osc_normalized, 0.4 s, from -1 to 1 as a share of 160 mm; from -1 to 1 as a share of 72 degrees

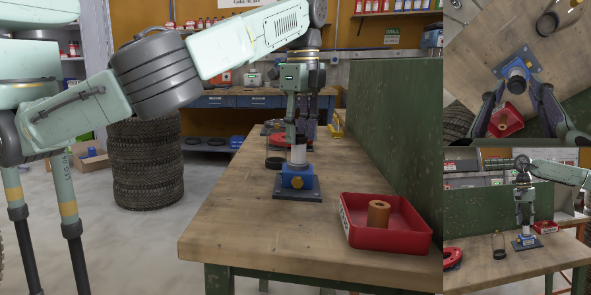R 681 310 1007, 0 0 -100, 39 92 0, 46. Camera 826 -339 1157, -44 86 -27, 89 45 -2

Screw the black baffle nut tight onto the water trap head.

[-0.002, 0.000, 0.001, 0.001, 0.001, 0.395, 0.51]
